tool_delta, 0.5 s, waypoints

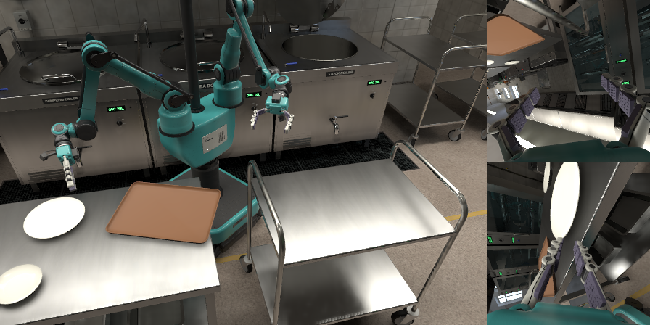R -684 919 1057, 36 42 -83, -17 91 39, 24. L 94 705 1121, -27 26 -93, 96 -4 -29, 116. Camera 1699, 0 61 79, 100 0 0

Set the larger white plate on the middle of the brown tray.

R553496521500511505500 L500500500500500500500
